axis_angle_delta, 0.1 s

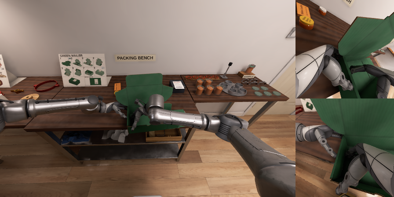R 539 85 834, -38 57 -73, 91 8 -42, 104, tips 8 -13 131, 25 112 135, 7 112 135, -10 112 131. L 615 116 851, -31 -87 -38, -93 19 31, 94, tips 10 2 134, 26 -107 135, 7 -109 135, -11 -109 131. Base. Camera 139 -2 1384, 75 -2 -66, -3 -100 0

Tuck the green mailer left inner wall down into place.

right position: -0.2 0.2 -0.6; rotation: 0.23 0.83 0.50 1.2; gripper: 9.7; thumb: 0.1 0.6 0.2; index: -0.4 0.5 -0.2; middle: -0.1 0.0 0.1; ring: -0.4 0.3 -0.1
left position: 0.4 0.0 0.4; rotation: 0.10 0.99 0.08 5.5; gripper: 9.3; thumb: 0.0 0.0 0.0; index: 0.0 0.2 0.0; middle: -0.1 0.2 0.0; ring: 0.0 0.2 0.0
base: 0.0 0.0 0.0
